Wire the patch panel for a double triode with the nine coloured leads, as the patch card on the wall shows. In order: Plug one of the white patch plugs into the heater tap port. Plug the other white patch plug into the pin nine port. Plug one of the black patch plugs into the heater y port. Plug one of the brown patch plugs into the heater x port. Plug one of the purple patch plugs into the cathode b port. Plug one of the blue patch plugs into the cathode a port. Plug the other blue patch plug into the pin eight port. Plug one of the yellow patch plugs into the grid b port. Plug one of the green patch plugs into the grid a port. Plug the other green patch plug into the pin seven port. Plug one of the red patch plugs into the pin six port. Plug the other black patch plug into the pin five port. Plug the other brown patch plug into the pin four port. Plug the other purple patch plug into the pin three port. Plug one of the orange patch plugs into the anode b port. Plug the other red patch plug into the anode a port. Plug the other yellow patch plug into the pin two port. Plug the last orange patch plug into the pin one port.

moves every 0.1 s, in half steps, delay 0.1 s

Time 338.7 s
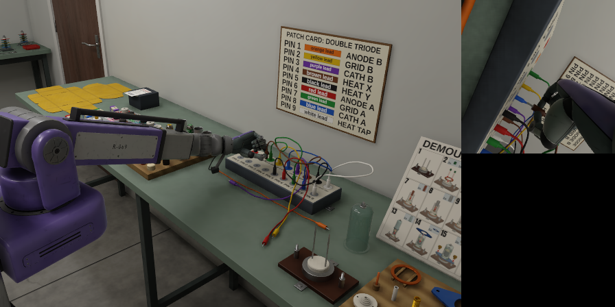C526 R531652561590517460541497591000t518537603i519559603m507533570r492528564l483531556e461632536

R502536494
R502522496
R500512498
R500508498
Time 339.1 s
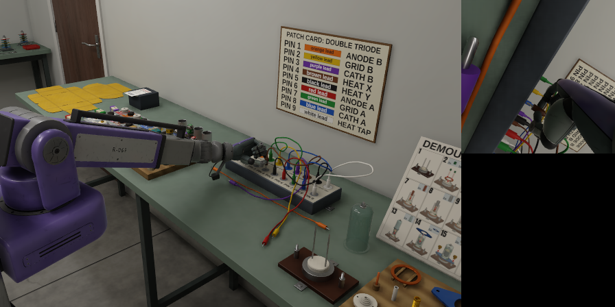C526 R531659560590517460541497591000t518537603i519559603m507533570r492528564l483531556e462637536

R498506498
R500504498
hold
hold
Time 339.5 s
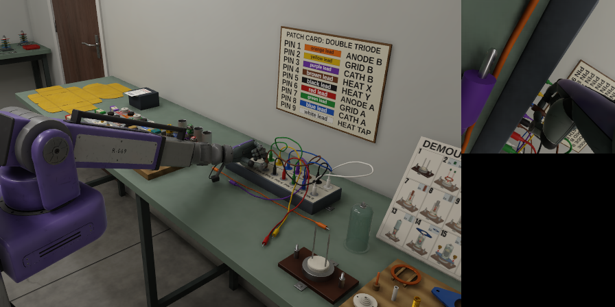C526 R531660560590517460541497591000t518537603i519559603m507533570r492528564l483531556e462639536

hold
hold
R498500498t501512493i503488492m500500503r499501500l501500503
R498500500t503522485i505480484m500500504r499501501
R498500500t504528478i507476477m500500502r500501500
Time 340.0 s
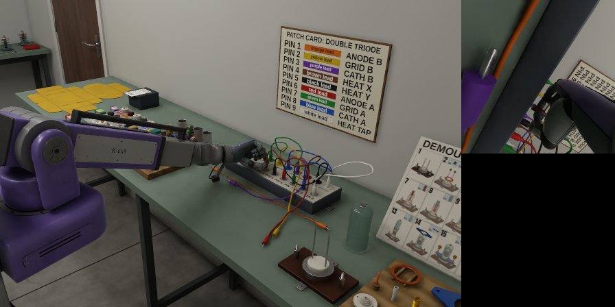C526 R531660560590517460541497591000t518537603i519559603m507533570r492528564l483531557e462639536

R498502500r500500498l501500501
R498504498502500502500t505528477i506477479m500500498l501500500
R498506498502500504500l500500499
R500508498504500506500t505528476m500500498
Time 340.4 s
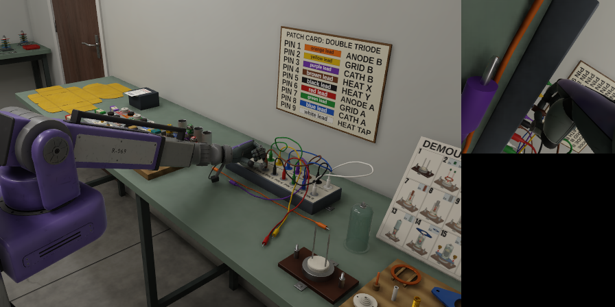C526 R530661561590518460541496591000t517539604i519557602m507533572r492529566l483531558e461639536

R500510498504500508500
R502510496504500508500
R500510496502500508500
R500512496502500506500
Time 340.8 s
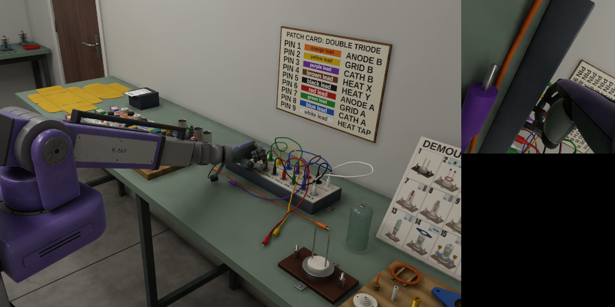C526 R530662561589523460542496591000t516539604i519557602m507533570r492529565l483531557e462638536

R500514496
R502514496
R502516496
hold
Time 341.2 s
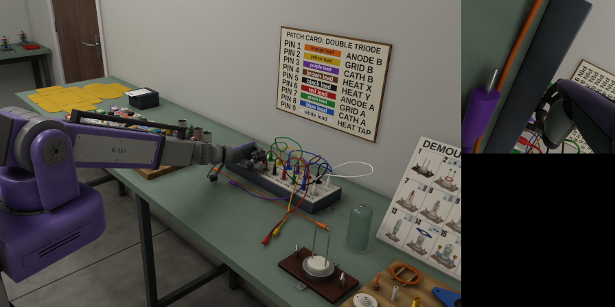C526 R530664561588526461542496591000t514540604i519558603m507533570r492529565l483531557e462638536

hold
Rt509527475r500500498
hold
hold
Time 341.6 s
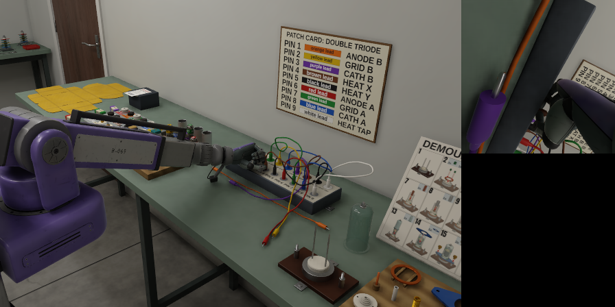C526 R530665561588526461542496591000t514540604i519558603m507533570r492529564l483531557e462639536

R502504496t505516489i503486491r500500499
R502500498t499500500i500501500r500500501
hold
Rt500500499
Rt500500499i500501500
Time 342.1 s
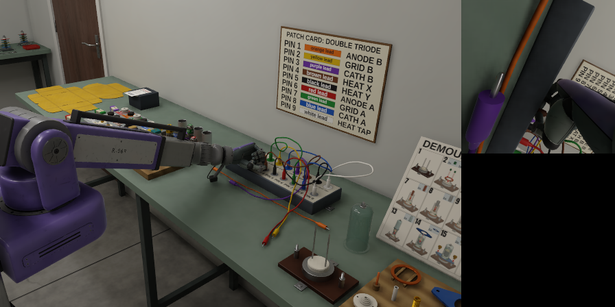C526 R530664561588526461542496591000t514538605i519559603m507533570r492529565l483531557e462639536

Rt501499499r500500499
Rt500495500i499504501m500500501r499500500l500500501
Rt501490501i498508502m500502505r500500504l500500502
Rt503490502i498509503m499502510r499502509l500500509
Rt503495500i499504502m500501507l500500506
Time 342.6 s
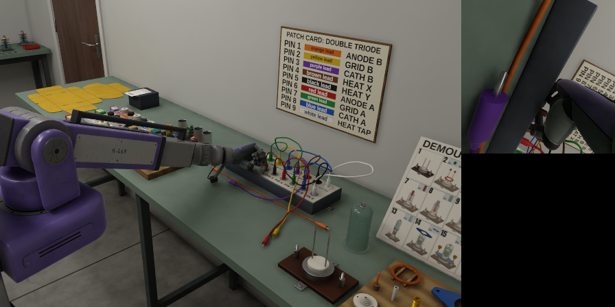C526 R530665561588526460542497591000t514533604i518563604m507533571r492529566l482531558e462639536

Rt503500499m499502510r500501504l500500507
R498494498t501502499i500498500r500501503l500500505
R490480502m500502507r500501503
R478464506504498504500m500501503l500501502
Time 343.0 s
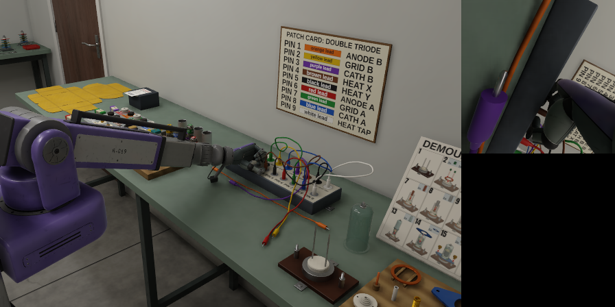C526 R530664561588526460542497591008t517528604i517568606m506535583r492530574l482531566e462639536

R464452499520496518500m500501502r500500502l500501502
R456450487537494535500r500500502l500501502
R461466471549498549500l500501502
R471484461553504559500m500500501l500501502
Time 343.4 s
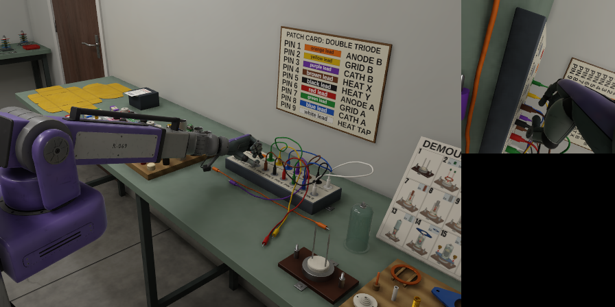C526 R524657561585541467540490591007t517529604i518567606m506536586r492531577l482531569e458627532

R479496460553510563500
R483500462551516565500
R485504462547522567500
R485506462542526569500
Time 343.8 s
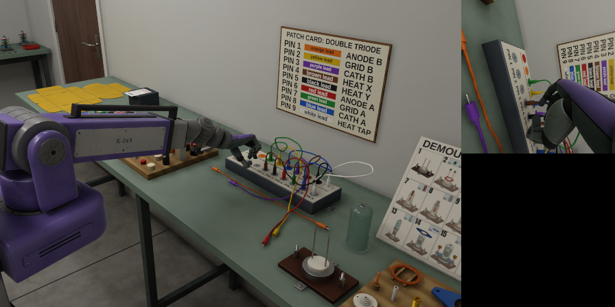C526 R518657554557581484553478582007t517529604i518567606m506536587r492531578l482532570e461614518

R483508460538530571500
R483510460532530569500
R481512462525528559500
R483512466515522544500
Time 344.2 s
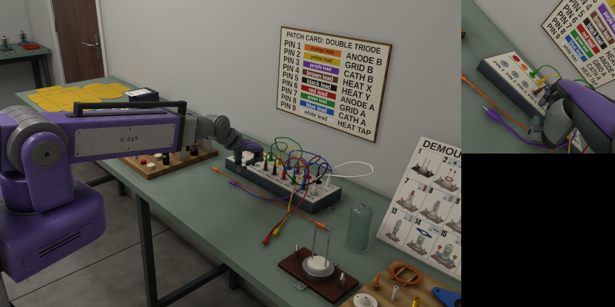C526 R513659547512599502576490565007t517529604i518567606m506536587r492531578l482532570e470607508

R488508478507514524500
hold
R498500498500500502500
hold
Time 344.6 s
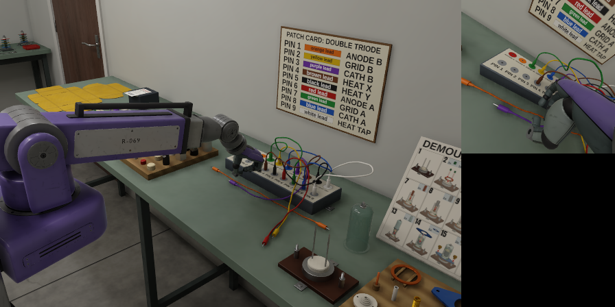C526 R510661542492599509583501556007t517529604i518567606m506536587r492531578l482532570e473606504

R500498498
hold
R494504508500498500500
R480514522500494500500
R465528539500488500500
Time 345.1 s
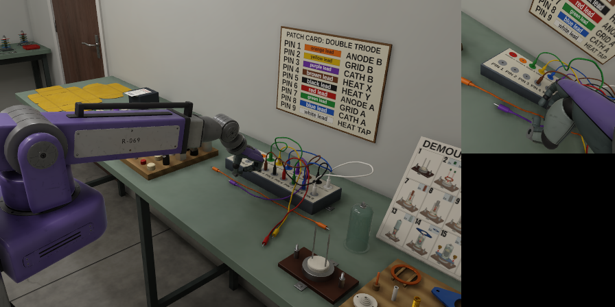C526 R509661543492599509583502556007t517529604i518567606m506536587r492531578l482532570e473607504

R453544553500484500500
R455554551500484502500
R471558531
R490550512498496502500
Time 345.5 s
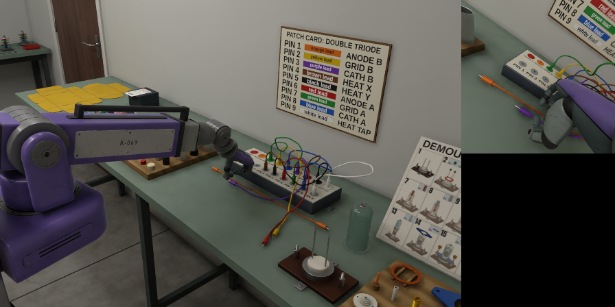C526 R501670552491599508577502564007t517529604i518567606m506536587r492531578l482532570e469613511

R498536502
R498522498
R496510494
R494504492
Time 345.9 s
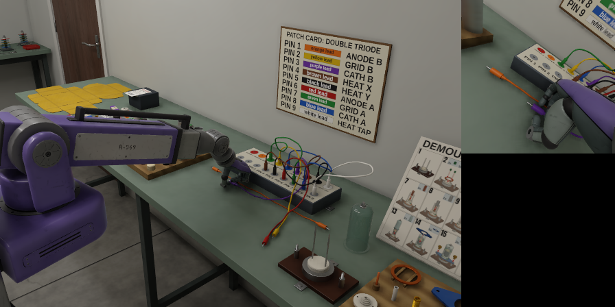C526 R500678554490599506576504565007t517529604i518567606m506536587r492531578l482532570e469620513

hold
hold
hold
hold
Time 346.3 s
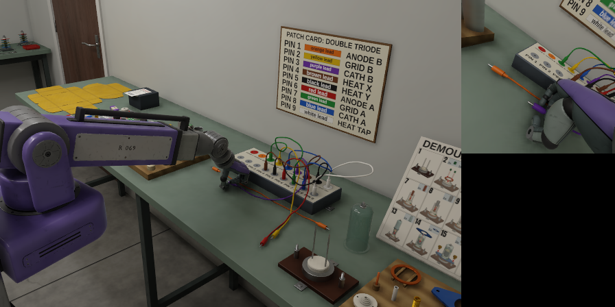C526 R499678553490599507576504565007t517529604i518566605m506536587r492531578l482532570e468620512

hold
hold
R498504502
R496506502t501503499i501497499m500500499r500500498l501500500
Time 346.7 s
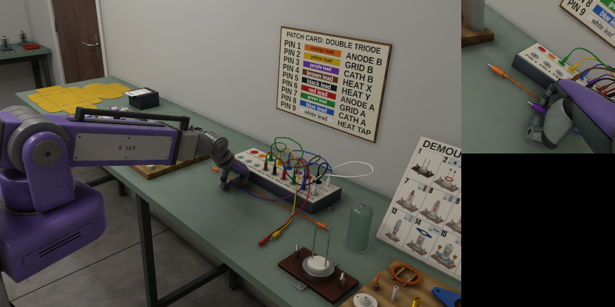C526 R499678553490599507576504565007t517529604i518566605m506536587r492531578l482532570e468620512

R496506502t501505498i501495498m500498496r500499496l501499497
Rt501506498i501495498l502499496
Ri500496499m500498496r500499496
Rt500504499i500497500m500498496r500499496l502499496
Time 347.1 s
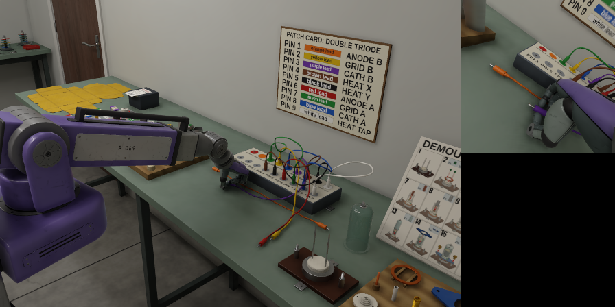C526 R498679553490599507576504565000t518534602i519561602m506534583r492530575l483531567e468621512

Rm500498496r500499496l501499496
Rt500503500i500497500m500499496r500499496l501499496
Rt500504499i500496499m500499496r500499496l501499496
Rt500505499m500499496r500499496l501500497
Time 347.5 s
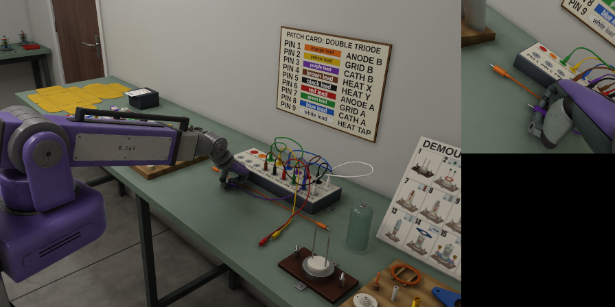C526 R498679553490599507576504565000t518536603i519559603m507532579r492529571l484530562e468621512

Ri501496499m500499496r500499496
R500496500m500499496r500499496l500501499
R500494500r500499496l500501499
R502490500t501505498i501495498m500500497l500501499
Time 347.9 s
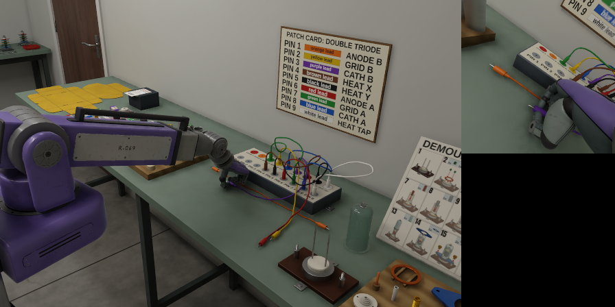C526 R498679553490599507576504565000t518537603i519559603m507531574r492528568l484530559e468621512

R502484498
R500476498
R498472498t500506497i500495497m500501498r500501498l500500499
R500470498
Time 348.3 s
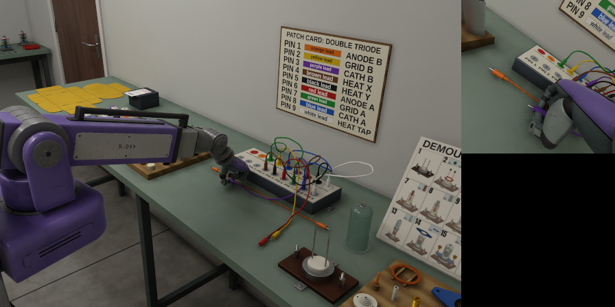C526 R498676553490599506576504565000t518537603i520559604m507531572r492528566l483531558e468618512

R500476498
R500482498t501506497r499501498
R500488500
hold
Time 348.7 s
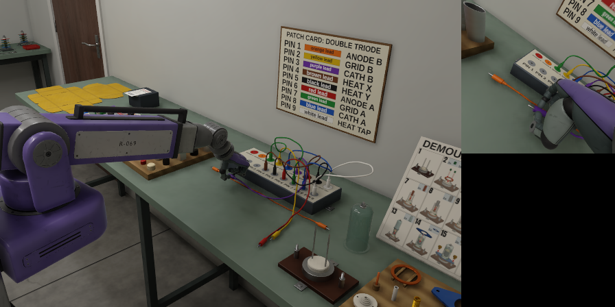C526 R498671553490599506576504565000t517537603i519559603m507532570r492529564l483531556e468614512

hold
hold
R502484496502500498500
R504470494504500496500
R512458496504496486500
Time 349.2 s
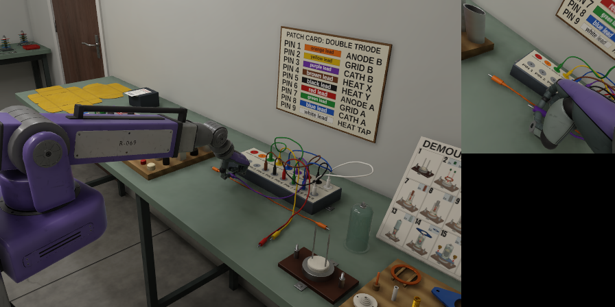C526 R499670553490599507576503565000t518537603i519559603m507532570r492529564l483531556e468613512

R520454500501490474500
R524458505497486464500
R524468509493482458500
R522478512489480456500
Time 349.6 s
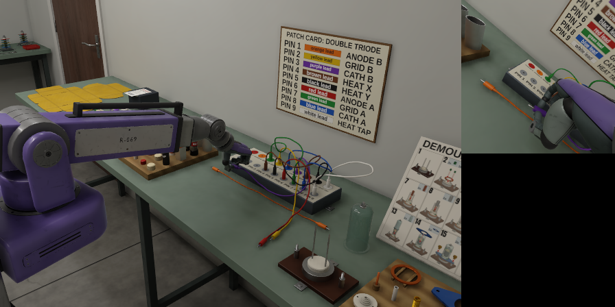C526 R503662554505600507571491570000t518537603i519559603m507532570r492529564l483531556e465609511

R520482514487480456500
R518484514485482456500
R516486512483484456500
R512488510483486456500
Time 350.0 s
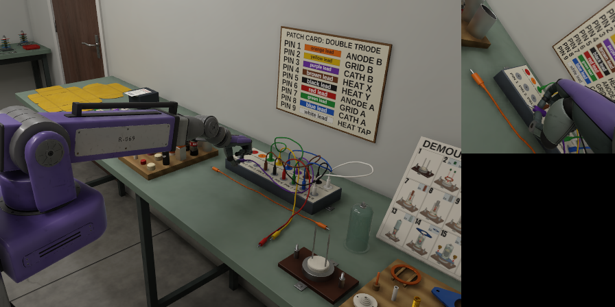C526 R508658556534594501556478580000t518537603i519559603m507532570r492529564l483531556e461610513

R510488508481486456500
R508488506479486456500
R506488504477488457500
R502490502475490457500
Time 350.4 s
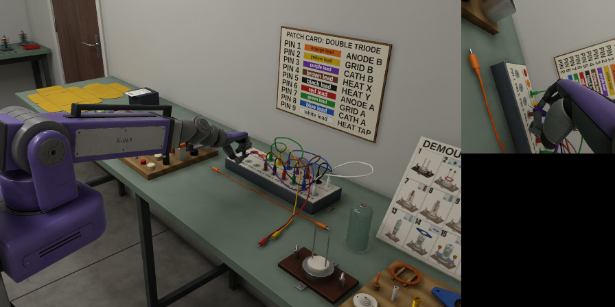C526 R511655558561579495540474588000t518537603i519559603m507532570r492529564l483531556e456614516

R500492500473492457500
R500492500473494457500
R500492498471496459500t501504498i501496498l501500501
R502494500471498459500t501502499i501498499m500500503r500501500l501500503
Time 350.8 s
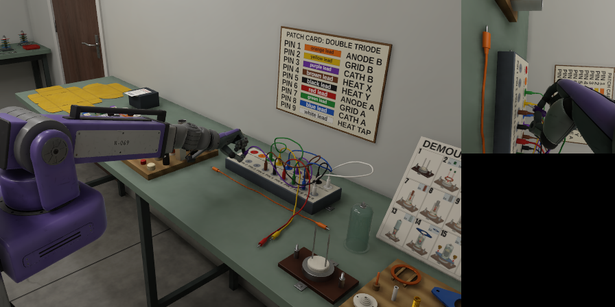C526 R512652559582556487528481594000t518537603i519559603m507532570r492529564l483531556e451619518

R504496504471498459500i500498499m500501505r500501502l501500505
R514500514471500461500m500501506r500500503l501500505
R525502525475502467500r500500503l500500505
R539508535484504478500
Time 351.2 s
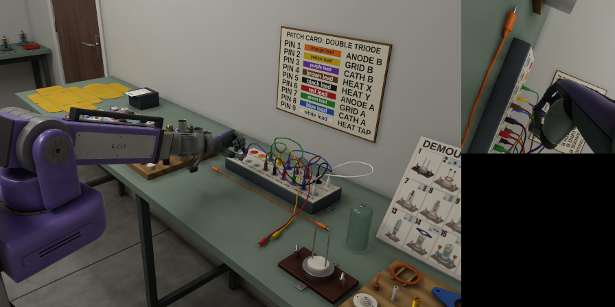C526 R513651560594528480523493597000t519537604i519559604m507533574r492530567l483531559e448626523

R545510541
R541510537
R533508529502500500500m500500502
R520504514
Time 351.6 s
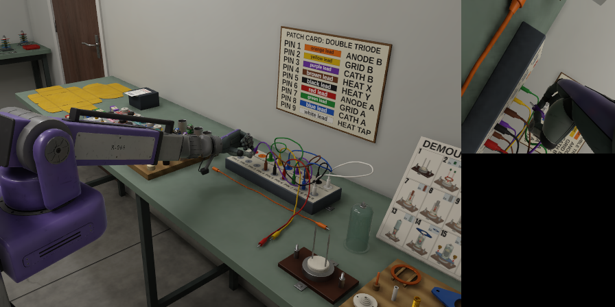C526 R521653567596517476525497597000t519537604i519559604m507533576r492530569l483531562e455631533

hold
hold
hold
hold
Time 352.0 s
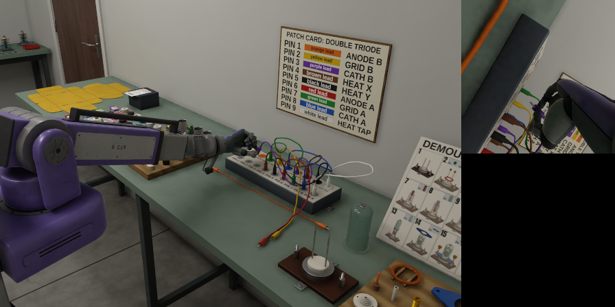C526 R524653570596517476525496597000t519537604i519559604m507533578r492530569l483531562e457632535

R508520494496500502500
R514538492492500502500
R512536494
R504520496
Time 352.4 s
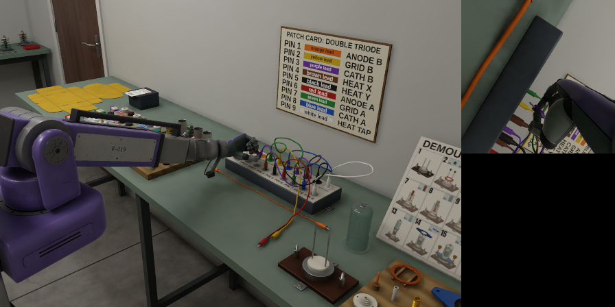C526 R526658569595517476525500597000t519537604i519559604m507533578r492530569l483531562e458635535

R500508496
R500504498
R500504498
R500506498
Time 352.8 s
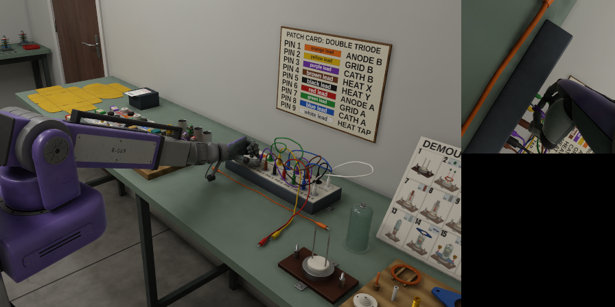C526 R526660569595517476525500597000t519537604i519559604m507533578r492530569l483531562e459637535

R500504498
R500504498
hold
Rt500503499i501496498
